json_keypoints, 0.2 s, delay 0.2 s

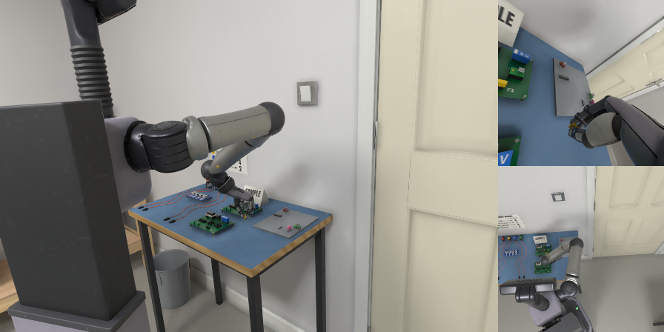R 413 -206 61, 0 -2 -100, 29 -96 2, 0, tips 13 33 104, 20 46 106, 5 45 105, -8 35 49. Base. Camera -525 -531 495, 92 29 -25, 28 -96 -7
{"arm": {"points": [412.4, -203.7, 181.5, 409.8, -196.4, 61.3, 415.7, -215.7, 61.7], "thumb": [12.7, 32.5, 104.1], "index": [19.5, 45.7, 105.6], "middle": [5.0, 44.9, 105.4], "ring": [-8.2, 35.0, 48.8]}, "base": [0.0, 0.0, 0.000]}

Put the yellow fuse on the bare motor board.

{"arm": {"points": [387.2, -92.9, 180.3, 381.7, -89.6, 60.1, 398.3, -100.9, 60.6], "thumb": [13.4, 38.9, 102.3], "index": [19.0, 42.9, 104.6], "middle": [5.4, 42.2, 103.8], "ring": [-8.2, 36.0, 47.8]}, "base": [0.0, 0.1, 0.000]}
